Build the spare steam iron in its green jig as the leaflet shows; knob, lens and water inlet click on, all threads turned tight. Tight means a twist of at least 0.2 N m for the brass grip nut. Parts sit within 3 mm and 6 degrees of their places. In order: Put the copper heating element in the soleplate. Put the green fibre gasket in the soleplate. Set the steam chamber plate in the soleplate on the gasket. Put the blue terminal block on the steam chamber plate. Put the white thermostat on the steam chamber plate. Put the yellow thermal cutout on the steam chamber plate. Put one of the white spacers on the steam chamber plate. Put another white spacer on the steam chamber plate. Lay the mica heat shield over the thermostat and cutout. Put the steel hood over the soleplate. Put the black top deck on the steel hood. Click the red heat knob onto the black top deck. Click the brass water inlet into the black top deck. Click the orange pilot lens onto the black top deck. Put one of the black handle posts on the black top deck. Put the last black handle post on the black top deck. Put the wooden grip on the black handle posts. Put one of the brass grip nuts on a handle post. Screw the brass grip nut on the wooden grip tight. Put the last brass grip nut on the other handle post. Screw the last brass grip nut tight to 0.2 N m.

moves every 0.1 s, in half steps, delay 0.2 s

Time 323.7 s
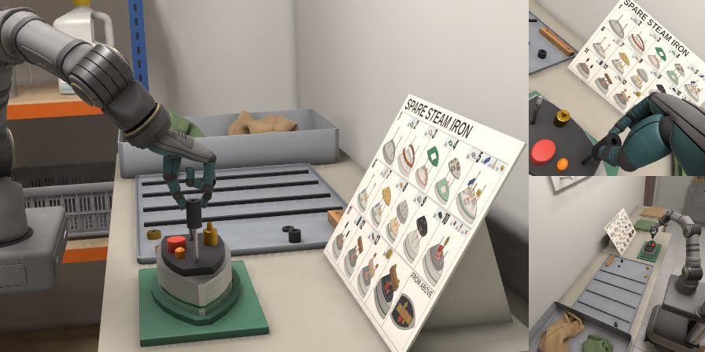C514 R473575523498599516599500516006t513526604i513553605m505538552e398520567

R501506502
R501512502
R501522502
R500528500
R502536499
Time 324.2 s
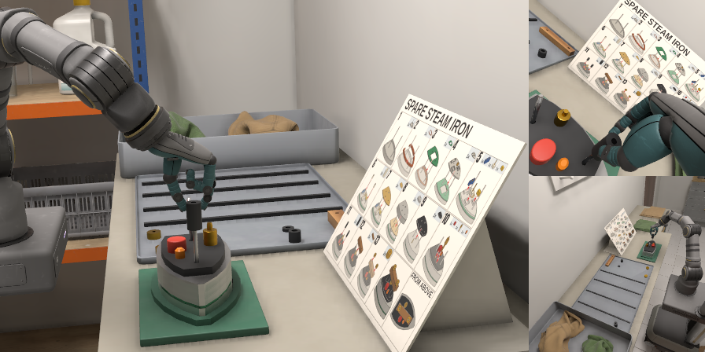C514 R473576523498599516599500516006t513526604i513553605m505538552e398520567

R502540499
R501544502
R500544500
R501538502
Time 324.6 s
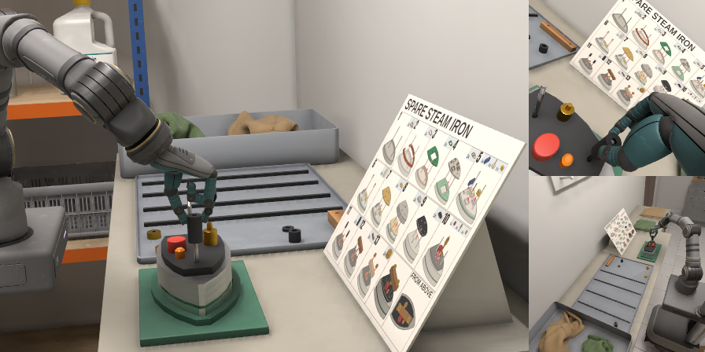C514 R473581523498599516599500516006t513526604i513553605m505538552e398521566

R502528499
hold
hold
R501502502
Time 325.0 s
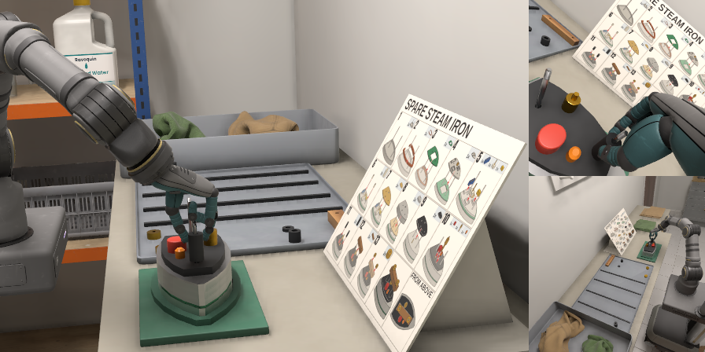C514 R473587523498599516599500516006t513526604i513553605m505538552e398522565

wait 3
Rt501507498i501494498
Rt501500500i500500501
Rt500499500i500501500
Rt500498500i500501500
Rt500498500i500502499
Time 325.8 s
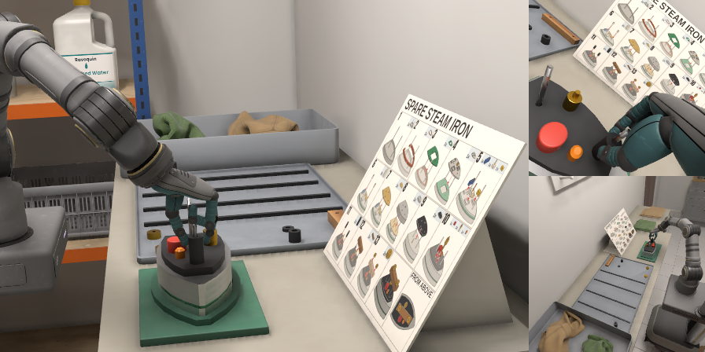C514 R473588523498599516599500516008t513525604i513554606m505538552e398522565

Rt500497500i500503500
Rt500497500i500504500
Rt500497500m500499504
Rm500499505
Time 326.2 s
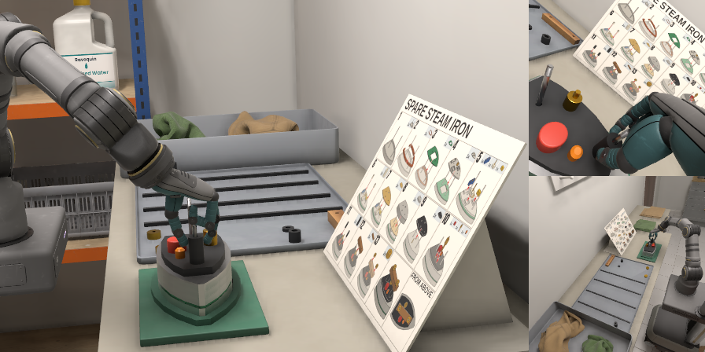C514 R473588523498599516599500516013t513522604i513557605m505538552e398522565

Rm500500505
Rm500500505
Rm500500505
Rm500499503
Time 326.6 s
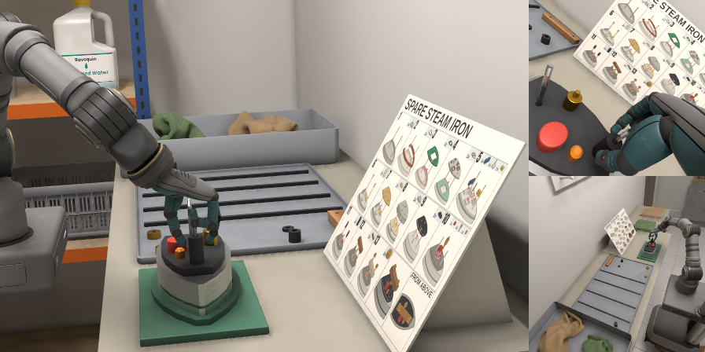C514 R473588523498599516599500516015t513520604i513559605m505537557e398522565

Rm500500502
hold
Rm500500501
hold
R500500500e511500507
Re524498517
R500500500502500499500e534498527
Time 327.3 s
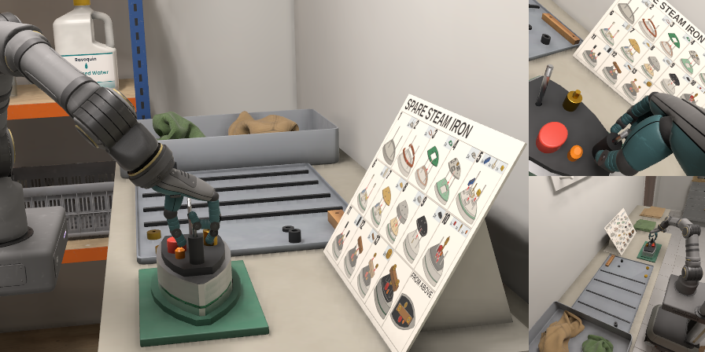C514 R473588523498599516599500516015t513520604i513559605m506537562e399522565

Re539500530
Re540504532
Re542506531
Re543508532
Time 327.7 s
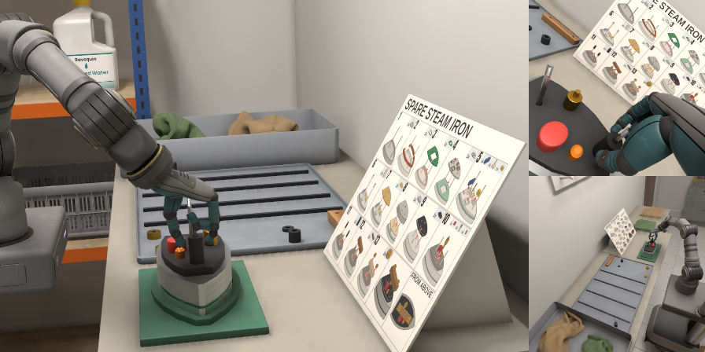C514 R473589523498599517599499516015t513520604i513559605m506537562e404522569

Re543512532
Re545516531
R503492500t500495500i500504500e541516529
R503478500
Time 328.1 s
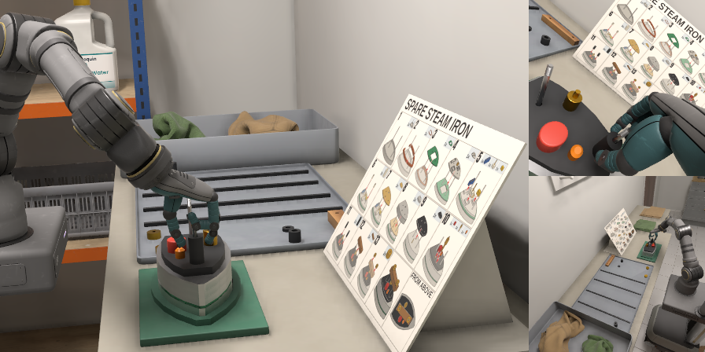C514 R473589523498599517599499516015t513520604i513559605m506537562e411524574

R501458507
R498438520
R496430544
R495438581
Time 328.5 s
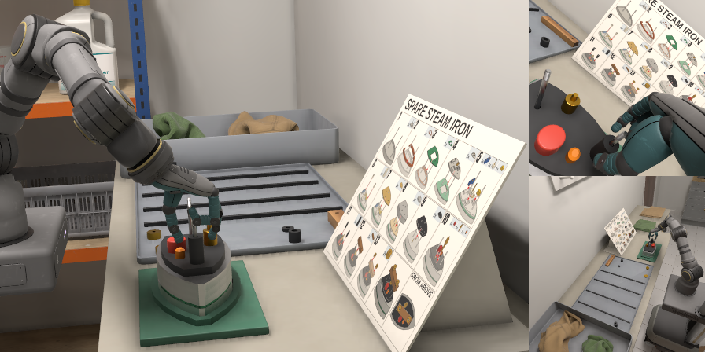C514 R474586524498599517599499516021t513516604i513562605m506537562e414525577

R491460611
R488482634
R487500642
R488510647
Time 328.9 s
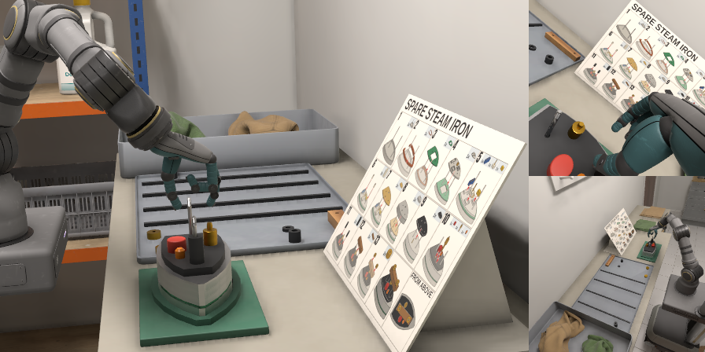C514 R473576533499599517599499515021t513515604i513563605m506537562e408517584

R488514647
R488516647
R488516647
R488516647
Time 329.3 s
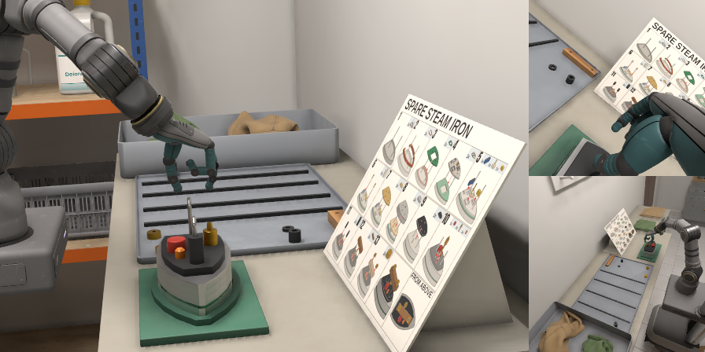C514 R471577556499599517599499515021t513515604i513563605m506537562e395508595

R488514647
R487514645
R487514645501500502500
R487514645
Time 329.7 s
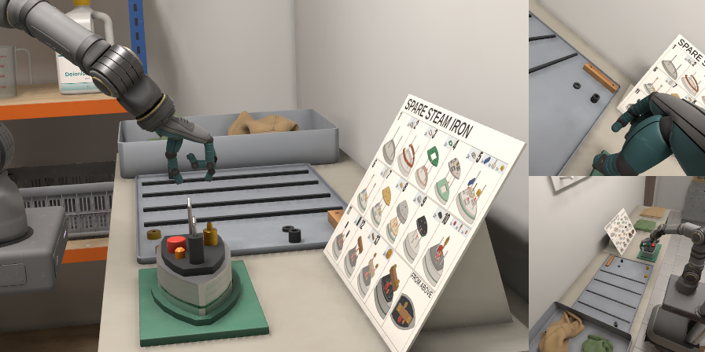C514 R469579579498599517599499515021t513515604i513563605m506537562e380505598

R487514645
R487514645
R486514644
R484516645
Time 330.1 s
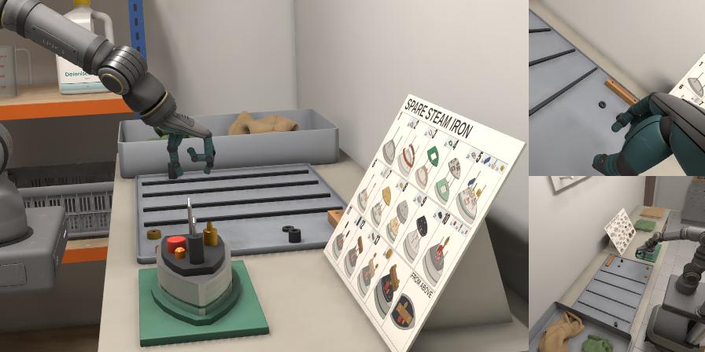C514 R466582605498599517599500515021t513515604i513563605m506537562e371504599

R481516644
R479516644
R476514644
R473514643
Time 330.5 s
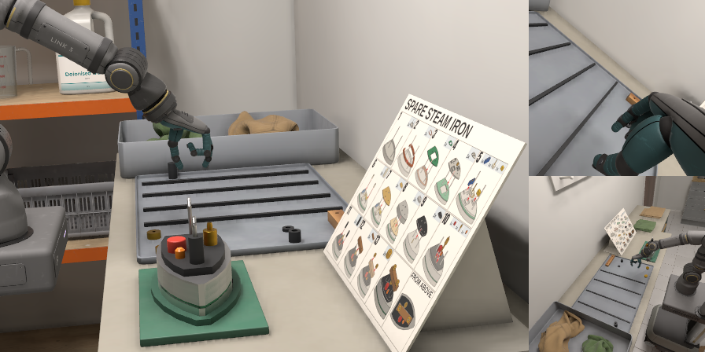C514 R464585628498599516599500515021t513515604i513563605m506537562e370504602

R471514645
R470516646
R467516646
R466516644
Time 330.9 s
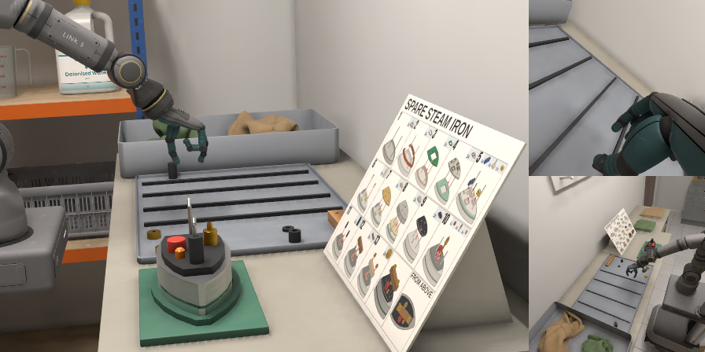C514 R460587648498599516599500515021t513515604i513563605m506537562e372504605

R466514644
R466514644e580516531
R467512643
R466514641
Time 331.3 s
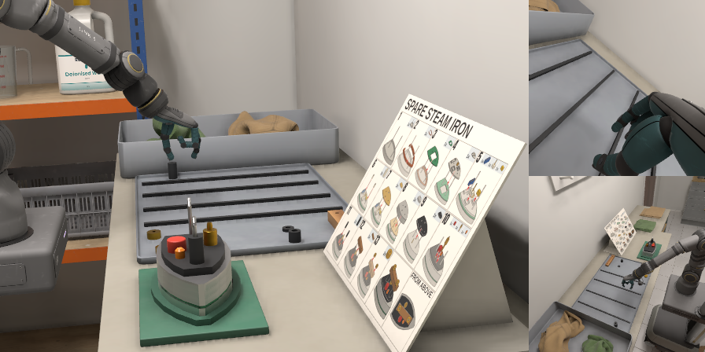C514 R454590673497599516599500515021t513515604i513563605m506537562e385506609

R465514640
R465514640
R467514636
R470514620
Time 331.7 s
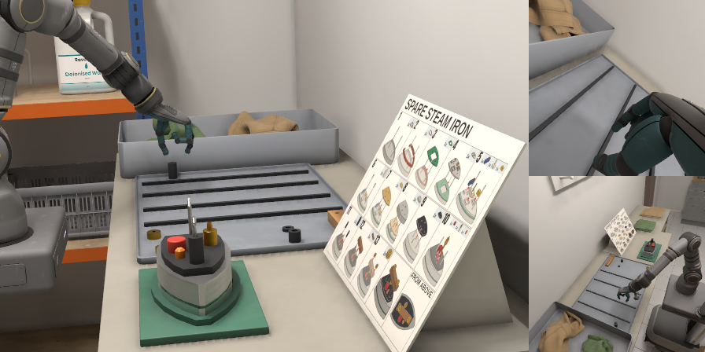C514 R448592696498599517599500515021t513515604i513563605m506537562e397511619

R474512599
R480508574
R487504551
R494502528
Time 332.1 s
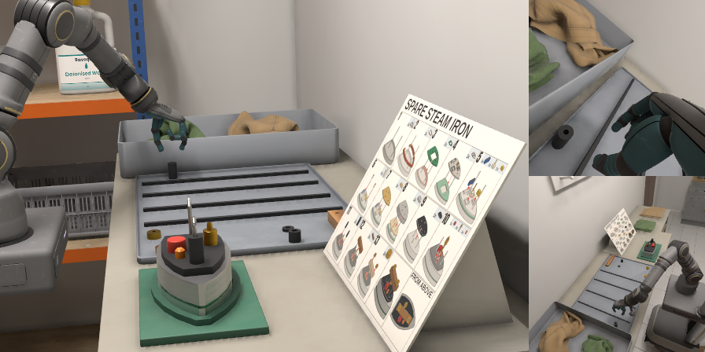C514 R444594715498599517599500515021t513515604i513563605m506537562e403518631

hold
hold
R500498500501500502500
hold
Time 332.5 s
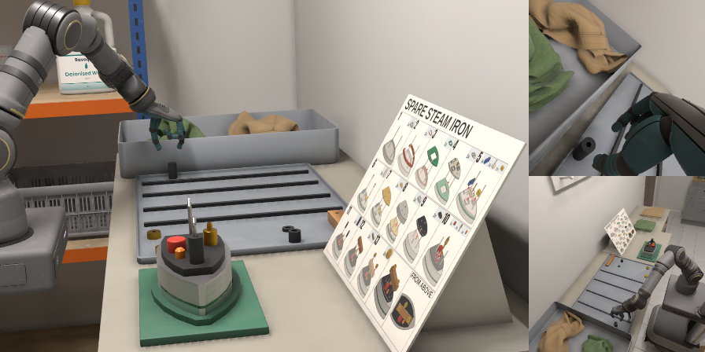C514 R442595720498599517599500515022t513515604i513563605m506537562e403520633

hold
R503508500
R504518505
R506532511
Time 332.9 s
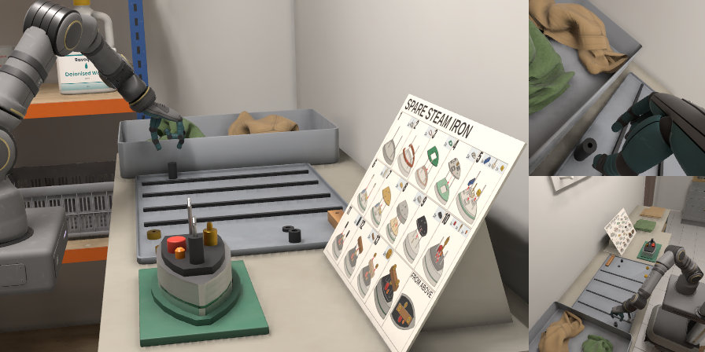C514 R442595720497598517599500515022t513515604i513563605m506537562e404520633

R507544515
R506548513
R503546510
R502534506
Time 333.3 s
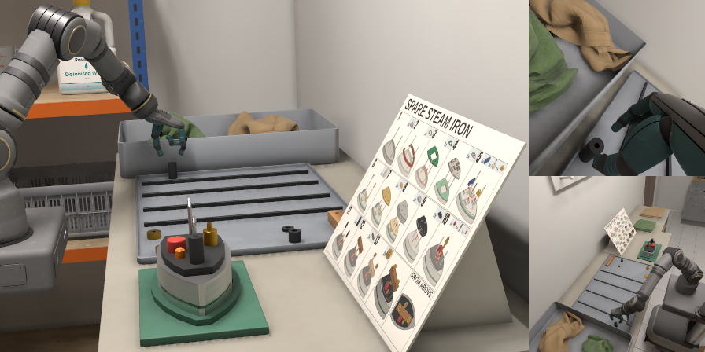C514 R443600722497598517599500515021t513515604i513563605m506537562e405522636

R501524502
hold
hold
hold
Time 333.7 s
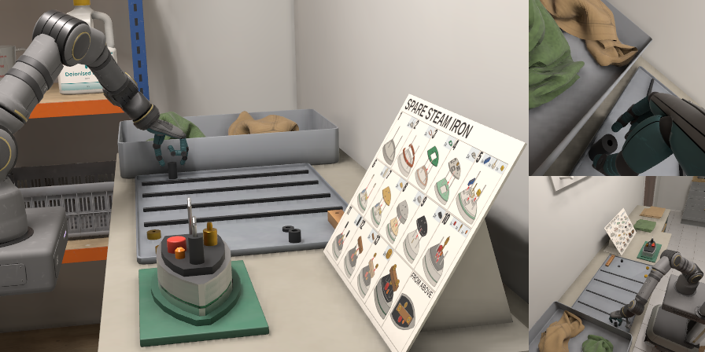C514 R443606723497598517599500515022t513515604i513563605m506537562e406526639

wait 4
R502498496
hold
hold
hold
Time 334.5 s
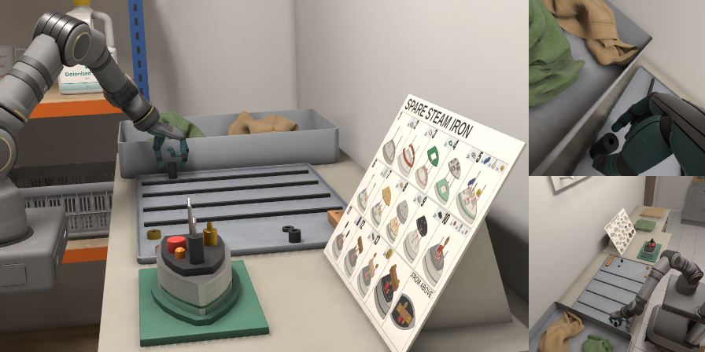C514 R443606723497598517599500515022t513515604i513563605m506537562e406526639

hold
Rt500505500i500495500
hold
Rt500505500i500495500
Rt500504500i500495500
Rt500504500i500495500
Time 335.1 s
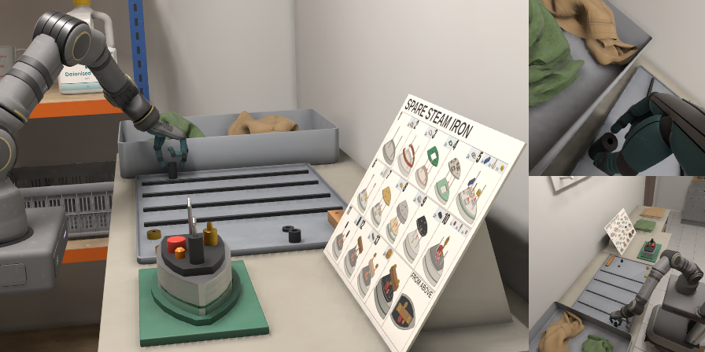C514 R443606723497598517599500515017t513519604i513559605m506537562e406526639

Rt500504500i500495500
Rt499504500i500495500
Rt500502499i500497499
Rt500507498i501492497m500500499
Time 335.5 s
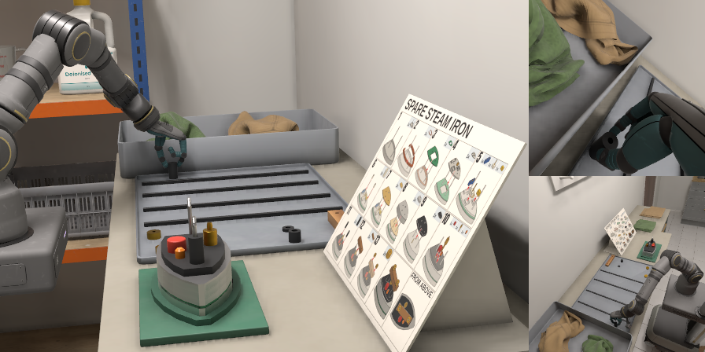C514 R443606723497598517599500515010t513523605i513554606m506537562e406526639

Rt501512496i502488495m500500497
Rt501513496i502488496
Rt501514496m500500497
Rm500500497
